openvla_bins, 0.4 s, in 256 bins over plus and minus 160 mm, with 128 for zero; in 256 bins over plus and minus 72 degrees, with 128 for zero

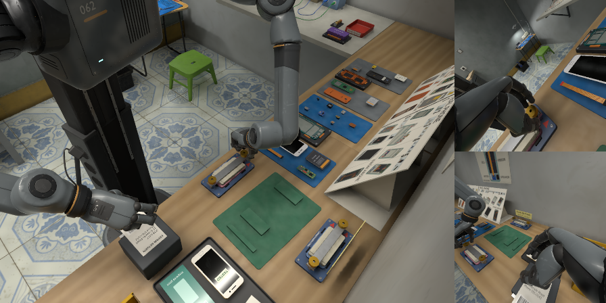R -199 127 707, 26 16 95, 88 37 -30, 34, tips 17 21 123, 26 72 124, 6 72 125, -13 40 67. L 61 2 1017, -3 64 77, 46 69 -55, 32, tips 17 -23 123, 26 -72 124, 6 -71 124, -13 -41 64. Base. Camera 819, 2 -66 -75

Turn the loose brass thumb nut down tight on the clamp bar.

128 128 128 128 128 128 92 128 128 128 128 128 128 128 128 128 128 128 128 127 127 130 129 73 66 84 128 128 128 128 129 128 128 128 128 128 129 129 128 128 128
